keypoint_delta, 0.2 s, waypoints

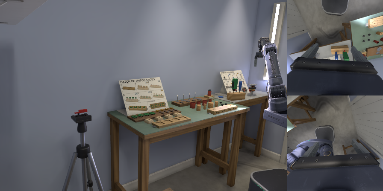R 1456 111 2018, 0 100 0, 97 0 24, 110. L 1112 167 2045, 0 100 0, -97 0 -24, 110. Base. Camera 548, 0 23 97, 100 -2 0

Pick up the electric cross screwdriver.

R503502500495498496491503511 L500500500500499500500499500
